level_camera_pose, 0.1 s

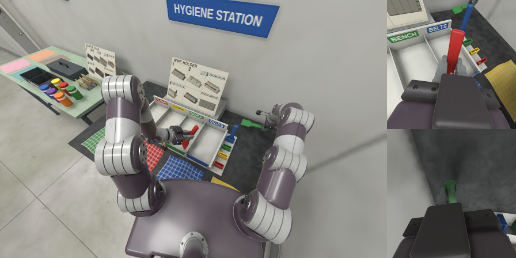R 496 727 526, 13 97 19, -38 23 -90, 23. L -18 619 397, 76 54 36, 43 -1 -90, 23. Base. Camera 810, 0 82 58, 100 0 0
R624682382513597519462523410023 L495655349576554536543499410023 B500500500

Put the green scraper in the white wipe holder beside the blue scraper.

R623677379513597522475524406015 L495655349575556535543499410013
